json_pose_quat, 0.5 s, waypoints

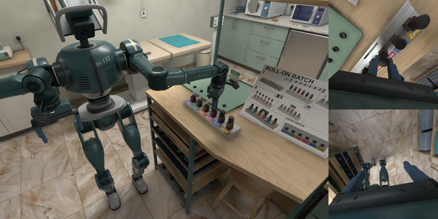R 365 -199 232, 0 0 -100, 0 -100 0, 110. L 414 495 100, 0 0 -100, 48 -88 0, 24. Base. Camera 981 -122 685, -70 39 -60, 51 86 -4
{"right": {"position": [0.365, -0.199, 0.232], "rotation": [0.000, -1.000, 0.000, 0.000], "gripper": 0.110}, "left": {"position": [0.414, 0.495, 0.100], "rotation": [0.001, 0.968, 0.250, -0.001], "gripper": 0.024}, "base": [0.000, 0.000, 0.000]}

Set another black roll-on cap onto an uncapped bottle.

{"right": {"position": [0.366, -0.199, 0.232]}, "left": {"position": [0.415, 0.495, 0.099], "rotation": [0.000, 0.944, -0.330, 0.000], "gripper": 0.000}}
